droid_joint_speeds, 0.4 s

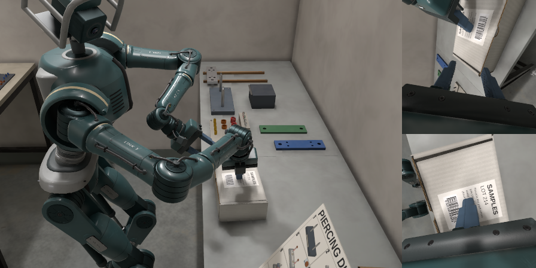R joints 77 40 -89 93 86 -64 -37, 506 -117 89, 10 31 -94, 99 -4 10, 0. L joints 85 2 -108 116 33 -100 28, 409 -48 143, 77 0 -64, -64 -1 -77, 51. Torso joints 389. Base. Camera 318 -1084 889, 5 84 -55, 100 -7 0

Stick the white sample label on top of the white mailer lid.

[0.05, 0.08, 0.03, 0.18, 0.00, -0.07, 0.10, 1.00, 0.20, 0.94, 0.49, 0.27, 1.00, 0.40, -0.79, 0.46, -0.001, 0.000, 0.000, 0.000]
